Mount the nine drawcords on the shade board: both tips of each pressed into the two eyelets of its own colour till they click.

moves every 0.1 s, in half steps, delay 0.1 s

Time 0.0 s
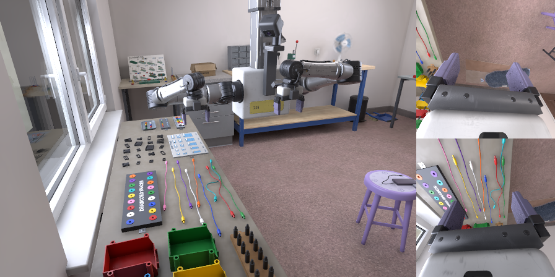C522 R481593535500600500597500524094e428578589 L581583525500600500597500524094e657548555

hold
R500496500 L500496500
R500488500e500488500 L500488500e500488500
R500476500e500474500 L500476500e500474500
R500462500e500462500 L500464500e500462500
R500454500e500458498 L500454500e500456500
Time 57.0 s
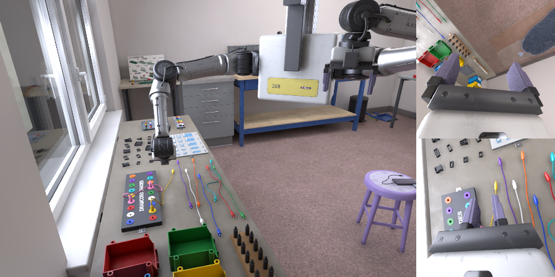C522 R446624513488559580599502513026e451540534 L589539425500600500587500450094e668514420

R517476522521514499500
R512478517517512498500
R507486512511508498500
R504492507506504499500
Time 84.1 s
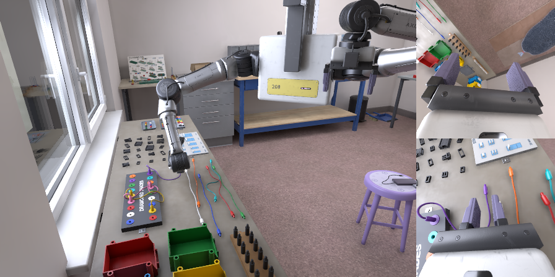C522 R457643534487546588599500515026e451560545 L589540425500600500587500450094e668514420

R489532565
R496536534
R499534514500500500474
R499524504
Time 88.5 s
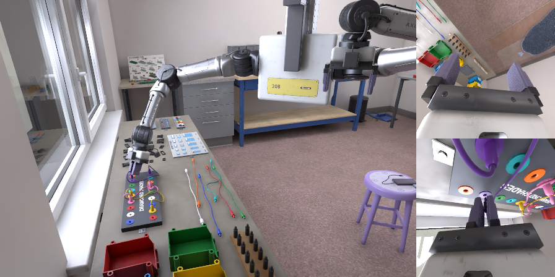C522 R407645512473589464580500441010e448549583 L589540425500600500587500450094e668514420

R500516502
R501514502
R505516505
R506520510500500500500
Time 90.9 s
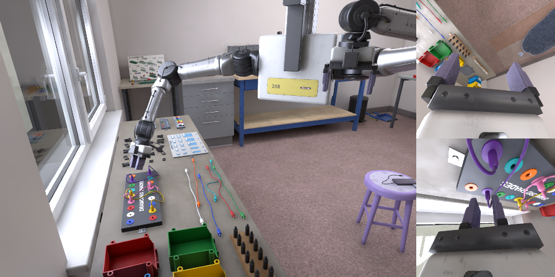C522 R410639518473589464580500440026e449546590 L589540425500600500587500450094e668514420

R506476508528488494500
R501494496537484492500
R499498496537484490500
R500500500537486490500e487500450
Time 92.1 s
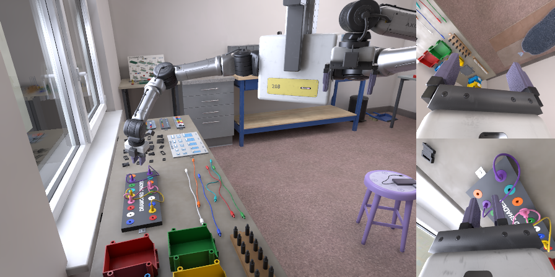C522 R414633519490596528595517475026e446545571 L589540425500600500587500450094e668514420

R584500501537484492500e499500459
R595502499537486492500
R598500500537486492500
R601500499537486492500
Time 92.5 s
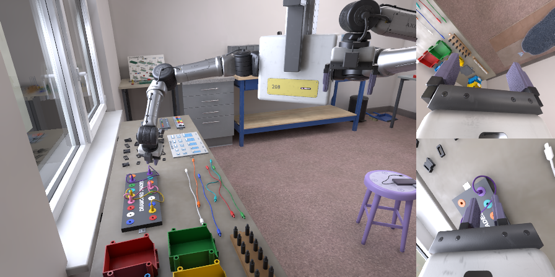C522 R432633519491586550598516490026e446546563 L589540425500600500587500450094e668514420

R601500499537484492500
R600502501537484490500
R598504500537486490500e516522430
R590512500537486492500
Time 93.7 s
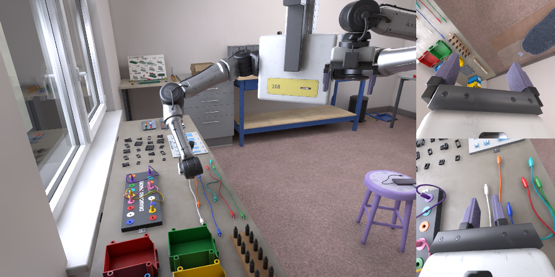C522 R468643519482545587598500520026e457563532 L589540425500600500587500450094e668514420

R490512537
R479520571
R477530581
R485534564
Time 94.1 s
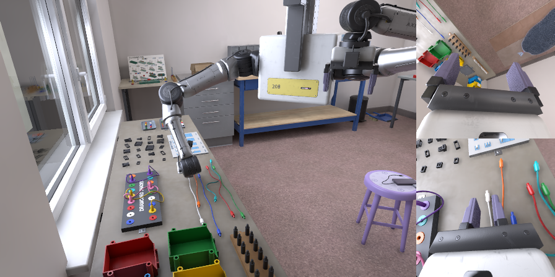C522 R466645528482545587598500520026e455563537 L589540425500600500587500450094e668514420

R494536534e502514509
R497532514500500500474
R499522504
R500512502
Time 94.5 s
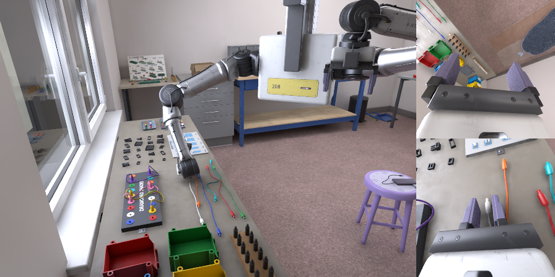C522 R464652535482545587598500520025e454566540 L589540425500600500587500450094e668514420

hold
hold
hold
R498472501
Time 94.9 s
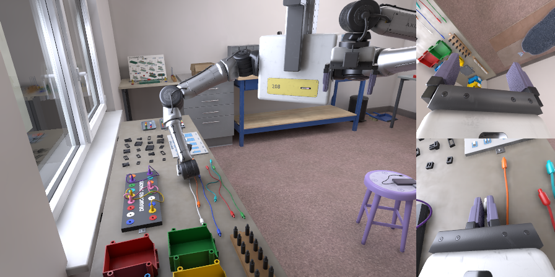C522 R464653535482545588598500520010e455567540 L589540425500600500587500450094e668514420

R498442501498500501500
R498426501485506505500
R498430501472512506500
R499440504466516506500
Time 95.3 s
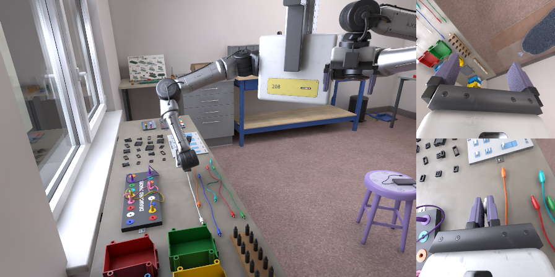C522 R464642535483551584598503518010e451560545 L589540425500600500587500450094e668514420

R501448506466516506500
R501456504463516508500
R499462504463516508500
R499470506463516508500
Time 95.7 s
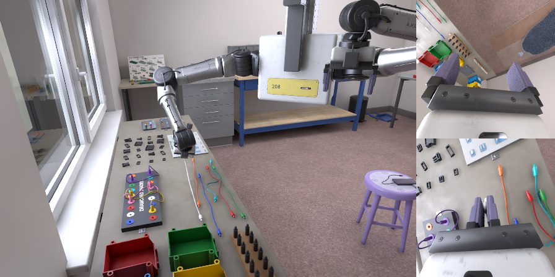C522 R464631536489571570599511505010e446549562 L589540425500600500587500450094e668514420

R499478506463516508500
R498486501463516508500
R496492493463514508500
R486496472463514508500e504484538
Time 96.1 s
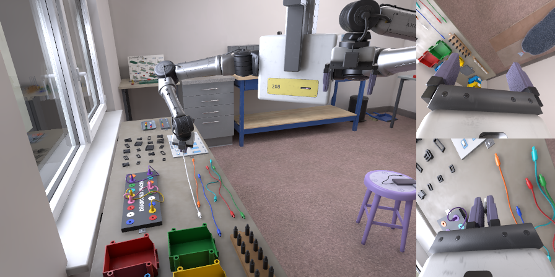C522 R464627536491586551598516490010e446544577 L589540425500600500587500450094e668514420

R476498451463516508500e501484515
R464498424463516508500e498490491
R456498406463516508500e497498479
R452500397463514508500
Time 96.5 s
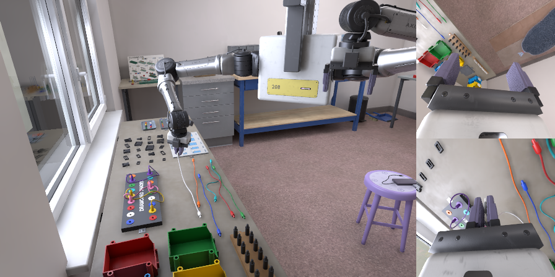C522 R458627525490595528595517475010e446541581 L589540425500600500587500450094e668514420

R450502394463514508500
R452502395463514508500
R452500395463516510500
R452502395463516510500
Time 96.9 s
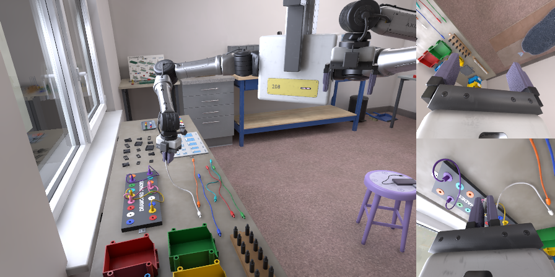C522 R448627503486599504591514461010e446542574 L589540425500600500587500450094e668514420

R452504395461516508500e500512457
R456514404461514508500e502516457
R462526417463514510500e503522460
R475546441463516510500
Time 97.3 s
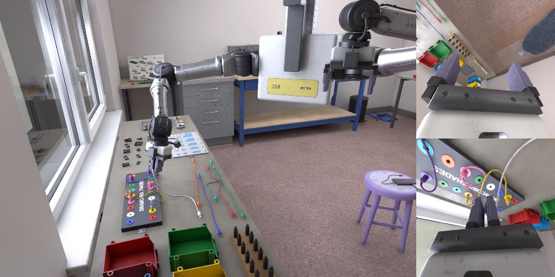C522 R439628483480596480585507448010e446545565 L589539425500600500587500450094e668514420

R486560464465514508500
R495564487476510505500
R499558498
R500546502
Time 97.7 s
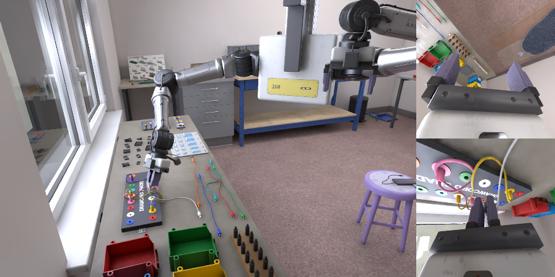C522 R436640476473589464580500440010e447553562 L589540425500600500587500450094e668514420

R502536500
R502520500
hold
R498500501
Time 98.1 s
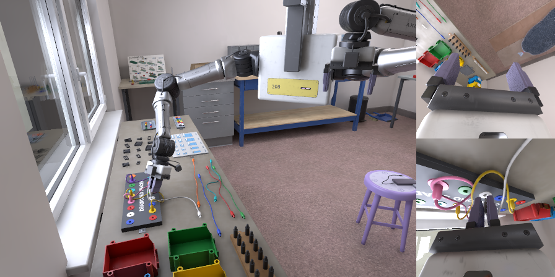C522 R436646476473589463580500440010e448557560 L589540425500600500587500450094e668514420

hold
hold
hold
R500508500
R500514500
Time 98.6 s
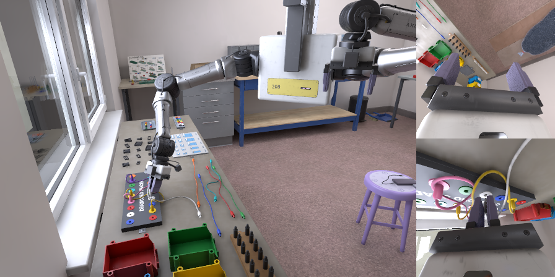C522 R436646476473589464580500440010e448557560 L589540425500600500587500450094e668514420

R502516500
R503514503
R503516505
R504520509
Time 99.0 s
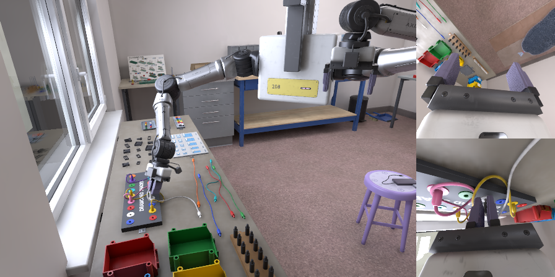C522 R436648476473589463580500440010e448558559 L589540425500600500587500450094e668514420

R504524511
R505526513
R505524513
hold
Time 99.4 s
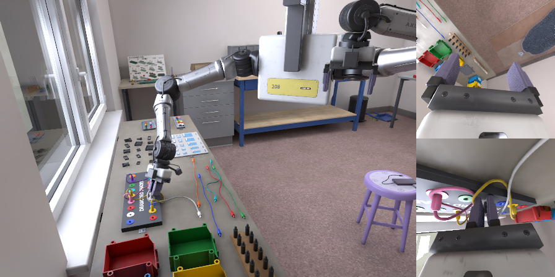C522 R436650476472588462580500440010e449560559 L589539425500600500587500450094e668514420

hold
R505528513
R505530515
R505530515
Re502504490
hold
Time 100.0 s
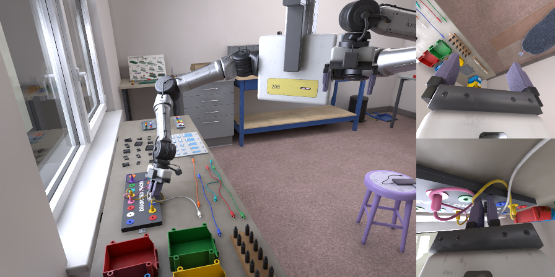C522 R436650476472588462580500440010e449560559 L589539425500600500587500450094e668514420

hold
R506534518
hold
R504520509
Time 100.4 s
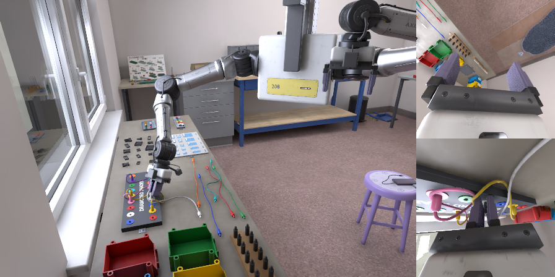C522 R436650476472588462580500441010e449559559 L589539425500600500587500450094e668514420

R501504502505500497517
R500502500
R500502502
hold
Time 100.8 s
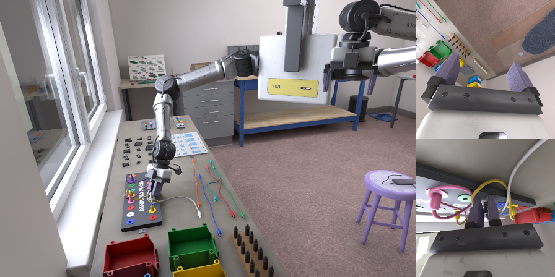C522 R437650476473589464581500441017e449559558 L589540425500600500587500450094e668514420

hold
hold
R491500510
R497478520
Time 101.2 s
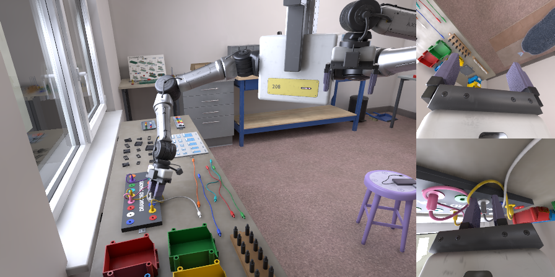C522 R437650475474589463581499441026e449559558 L589539425500600500587500450094e668514420

R505452530
R519428533
R524424530499502498500
R516446518496512489500
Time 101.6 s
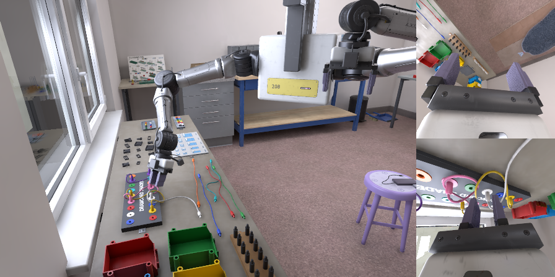C522 R439639481473589464580500440027e447554565 L589540425500600500587500450094e668514420

R506474508495520478500
R502492500496524472500
R500498498495526470500
R498500500495528470500e499494498
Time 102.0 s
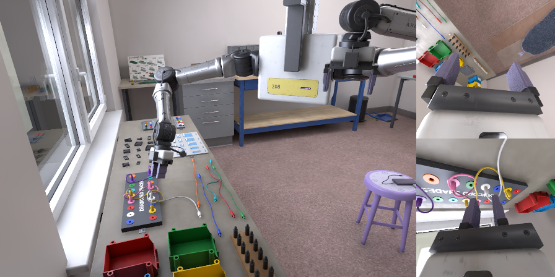C522 R441633483481591464570487430027e447550570 L589540425500600500587500450094e668514420

R500502502494528472500
R500500500494526472500
R500500500494526472500
R500500500494526472500
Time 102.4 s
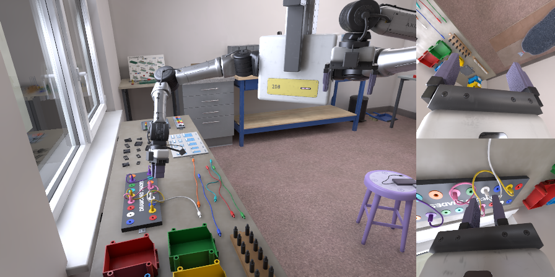C522 R441633483493592462551471419027e446550571 L589540425500600500587500450094e668514420

R500500500494526472500
R500500500494526472500
R500500500492526472500
R500502500495526470500
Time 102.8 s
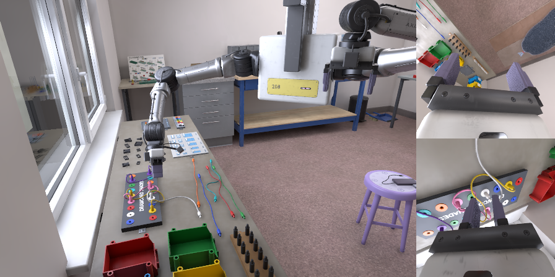C522 R441633483504591459528459413027e447550572 L589540425500600500587500450094e668514420

R500502500495526470500
R505500497494526472500
R509500496494526472500
R518500494494526472500
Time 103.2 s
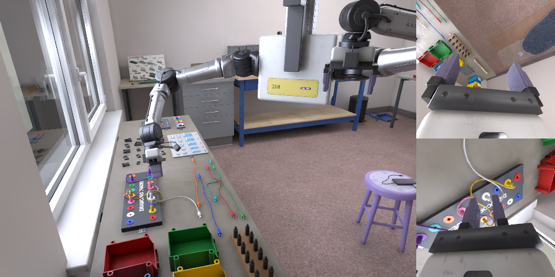C522 R441633482515587453502452412027e447552574 L589540425500600500587500450094e668514420

R523500489494526472500
R532500487494526472500
R539500482494526472500
R543500481494526472500
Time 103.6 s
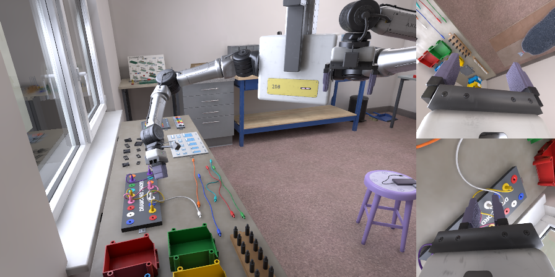C522 R447633480522581446476451416027e447554575 L589540425500600500587500450094e668514420

R544500479492528472500e501506496
R543500481492526472500
R543500481495526470500
R545500482495526470500
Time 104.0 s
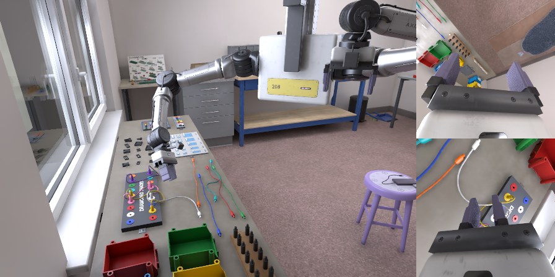C522 R455633476527573438451454425027e448555574 L589540425500600500587500450094e668514420

R546500480494526472500
R544500479494526472500
R544500479494526472500
R543500481494526472500
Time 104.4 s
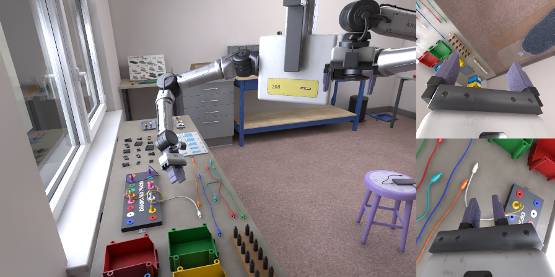C522 R464633472529565430430464438027e448558573 L589540425500600500587500450094e668514420

R545500482494526472500
R543500481493528470500
R539502482492526472500
R532512487494526472500
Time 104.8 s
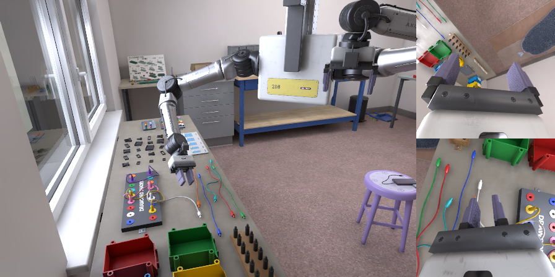C522 R473633468527556421413478455027e449561571 L589540425500600500587500450094e668514420

R527522488494526472500
R521538490494526472500
R512550494494524474500
R504540499496516483500
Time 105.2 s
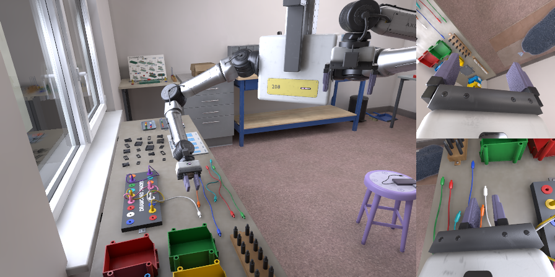C522 R478639466522547415404495472027e453571572 L589540425500600500587500450094e668514420

hold
hold
R498498500
R503502497
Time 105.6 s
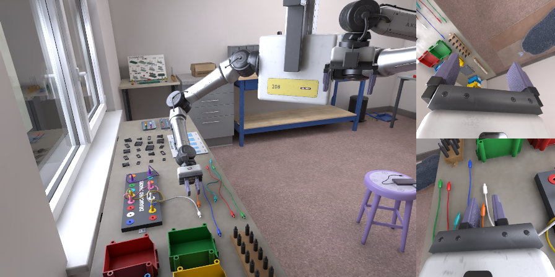C522 R478643466520545413403500477027e458581576 L589540425500600500587500450094e668514420

R514510466
R522518429500502500500
R523526417
R518534432
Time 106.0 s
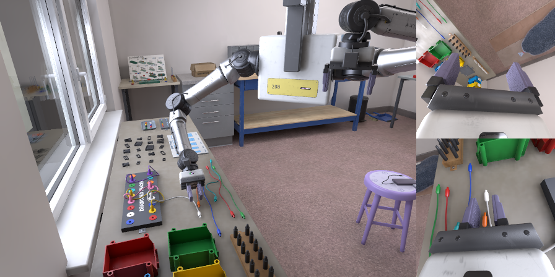C522 R481645457520545413403500477027e458582568 L589540425500600500587500450094e668514420

R510540463
R504536484502500500473
R499524496
R499510498
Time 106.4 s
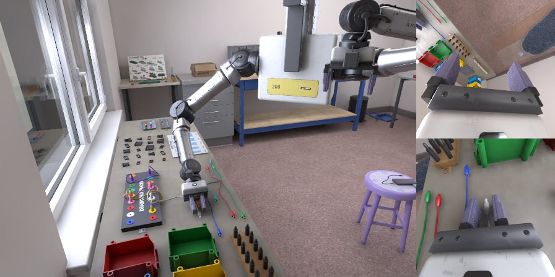C522 R483652449520545413403500478027e463589559 L589540425500600500587500450094e668514420

hold
hold
hold
hold
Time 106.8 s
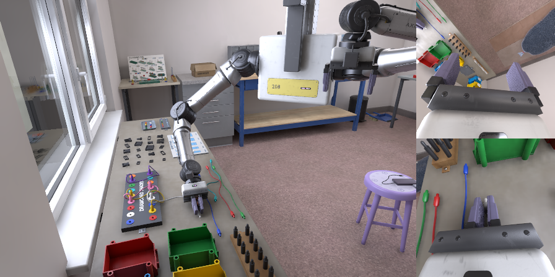C522 R483653449520545413403500478010e464590559 L589540425500600500587500450094e668514420

hold
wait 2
R500472500
R496444501500498500500
R480428499503486505500
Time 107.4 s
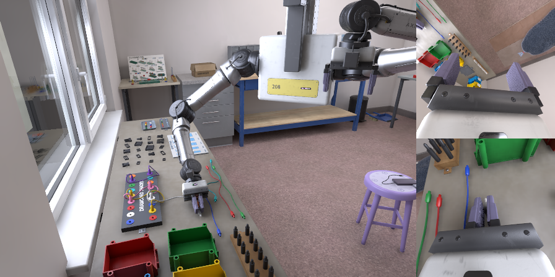C522 R484649449520545413403500478010e463589559 L589540425500600500587500450094e668514420

R467434501508474510500
R455440500509466512500
R440448501509464514500
R422458500509464516500
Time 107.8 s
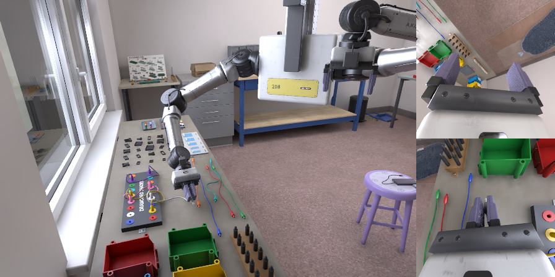C522 R476636449532551420408495460010e454574558 L589540425500600500587500450094e668514420

R413464503508466518500
R409472502508468520500
R411478502507468522500
R414486501509470525500
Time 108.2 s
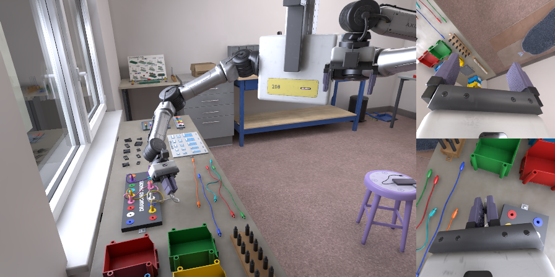C522 R458629450542560432422486439010e453571556 L589540425500600500587500450094e668514420

R414492501509470525500e501478451
R413496503508472527500
R413498503510474529500
R416500501509476531500
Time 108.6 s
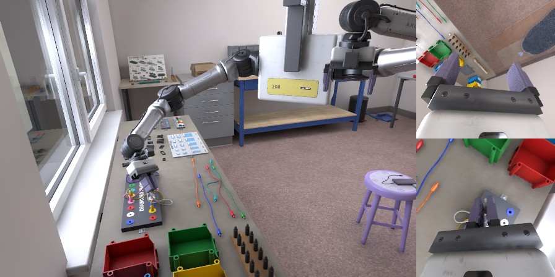C522 R440628450543572445440477424010e453567547 L589540425500600500587500450094e668514420

R418500502509478531500
R426498501511480533500
R438498500510482535500
R455498500510484535500
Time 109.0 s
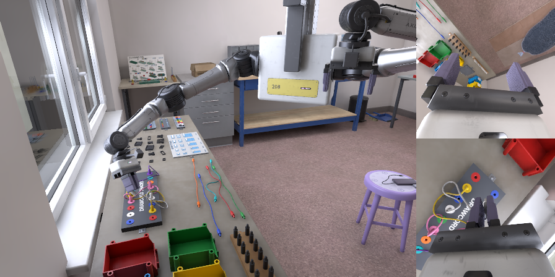C522 R424627451533584456458471414010e456564534 L589540425500600500587500450094e668514420

R471500500512486536500
R490500498514488536500
R501500496514490536500e488470509
R505500497515492534500
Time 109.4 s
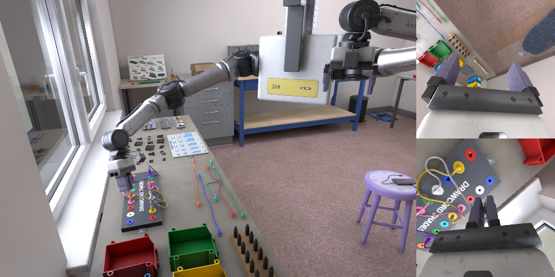C522 R420627450515593467474471408010e456560531 L589540425500600500587500450094e668514420

R504500499515492534500
R507500497517494535500
R507500497519496535500
R507500496519498533500
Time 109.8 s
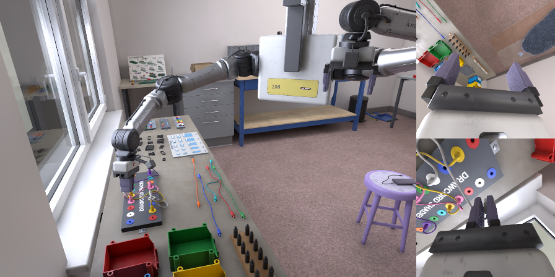C522 R421627450492597478486477404010e454555532 L589540425500600500587500450094e668514420

R505502495521500534500
R505514495521502532500
R505526495523502532500
R507546496523502532500e534518440
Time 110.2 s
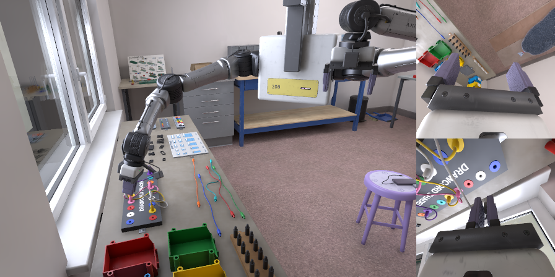C522 R422629449470595492489489401010e456552526 L589540425500600500587500450094e668514420

R507558497524504530500
R503560497516504518500
R502554500
R500544502500500500500
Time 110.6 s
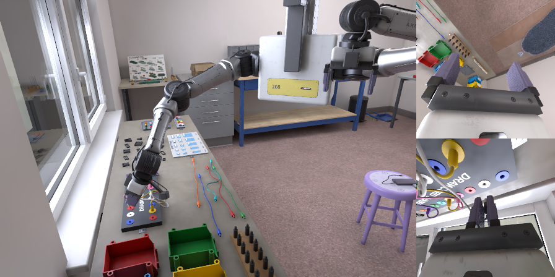C522 R423640448455589506488501401010e464558515 L589540425500600500587500450094e668514420

R500534502
R500520500
hold
hold
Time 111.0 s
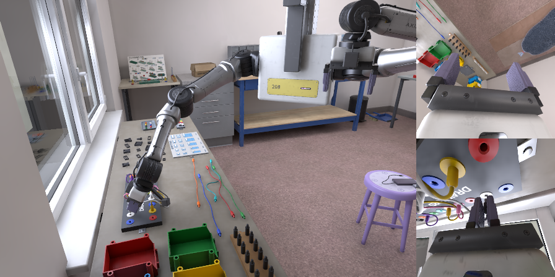C522 R423646449455589505488500401010e467564513 L589540425500600500587500450094e668514420

hold
hold
hold
R500506498
R500514498
